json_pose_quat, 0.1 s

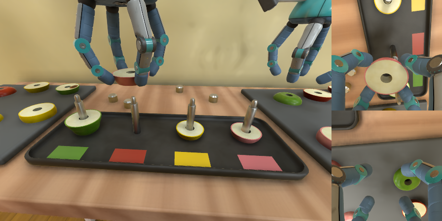R 416 -248 84, -1 0 -100, 61 -80 -1, 50, tips 0 -32 123, 32 0 124, 0 32 123, -32 0 123. L 367 39 101, -1 -1 -100, -85 -53 1, 47, tips 0 30 123, 31 0 123, 0 -30 123, -29 0 123. Base. Head -2 30. Camera 168 -3 154, 86 -3 -50, -3 -100 0
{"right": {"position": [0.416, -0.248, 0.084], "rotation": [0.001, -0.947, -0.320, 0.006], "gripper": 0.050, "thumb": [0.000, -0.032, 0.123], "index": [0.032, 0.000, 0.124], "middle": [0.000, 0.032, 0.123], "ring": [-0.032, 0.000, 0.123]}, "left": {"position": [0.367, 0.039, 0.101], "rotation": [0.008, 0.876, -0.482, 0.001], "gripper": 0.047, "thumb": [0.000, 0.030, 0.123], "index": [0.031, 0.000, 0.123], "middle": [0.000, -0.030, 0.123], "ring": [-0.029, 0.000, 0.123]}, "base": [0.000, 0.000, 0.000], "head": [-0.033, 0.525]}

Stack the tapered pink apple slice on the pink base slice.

{"right": {"position": [0.433, -0.297, 0.077], "rotation": [0.001, -0.946, -0.324, 0.006], "thumb": [0.000, -0.031, 0.123]}, "left": {"position": [0.360, -0.001, 0.102], "rotation": [0.008, 0.872, -0.490, 0.000], "gripper": 0.032, "thumb": [0.000, 0.027, 0.122], "index": [0.026, 0.000, 0.122], "middle": [0.000, -0.026, 0.122], "ring": [-0.025, 0.000, 0.122]}, "head": [-0.030, 0.524]}
